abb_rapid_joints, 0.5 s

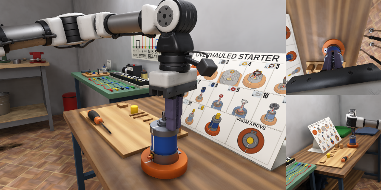R joints -7 99 89 102 81 89 0, 600 -353 123, 0 -1 -100, -100 8 0, 8. Torso joints 607. Camera 241 -568 298, 74 63 -25, 64 -77 -2
MoveAbsJ [-7.3,99.1,88.8,102.2,80.6,88.9,-0.5], vmax, fine, tool0;
g_MoveTo 7.7;
Set_torso [607.1];

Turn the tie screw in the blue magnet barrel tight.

MoveAbsJ [-7.6,97.1,87.0,103.4,82.2,90.8,48.9], vmax, fine, tool0;
g_MoveTo 22.6;
